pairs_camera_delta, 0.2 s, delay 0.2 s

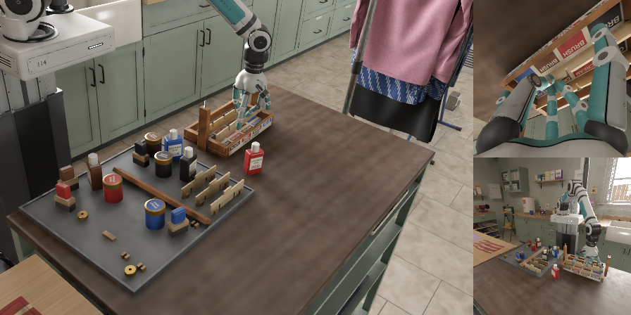R 32 -147 1498, -13 82 56, -83 -40 40, 3, tips 0 -7 146, 89 -29 145, 6 9 148, -6 9 148, -89 -29 145. Base. Camera 1683, 9 -82 -57

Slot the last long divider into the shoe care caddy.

position x=-1 y=+6 z=+7 rotation rx=-1.6 ry=-1.1 rz=+0.7 grip=-3 thumb thumb_x=+0 thumb_y=+8 thumb_z=-4 index index_x=+0 index_y=+0 index_z=+0 middle middle_x=-7 middle_y=-8 middle_z=-5 ring ring_x=+6 ring_y=-8 ring_z=-5 little little_x=-1 little_y=+0 little_z=+0 | base forward=+0 left=+0 turn_left=+0.0
